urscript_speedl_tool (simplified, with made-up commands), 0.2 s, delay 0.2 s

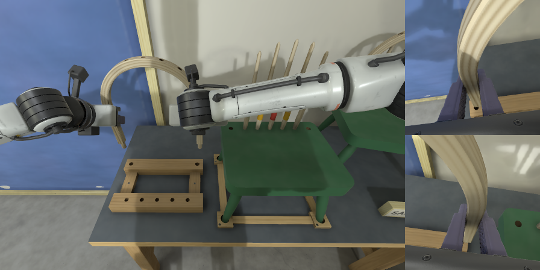R -9 348 458, 0 65 76, 100 0 0, 20. L -265 351 459, 0 66 75, 100 0 0, 20. Base. Head 0 42. Camera 603, 0 67 74, 100 0 0

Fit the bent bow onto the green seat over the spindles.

right: speedl(in_tool([0.074, 0.028, -0.133, 0.00, 0.00, 0.00]), a=5)
right: rq_move(255)
left: speedl(in_tool([0.074, 0.023, -0.131, 0.00, 0.00, 0.00]), a=5)
left: rq_move(255)
set_base([0.000, 0.000, 0.00])
set_head([0.00, 0.00])
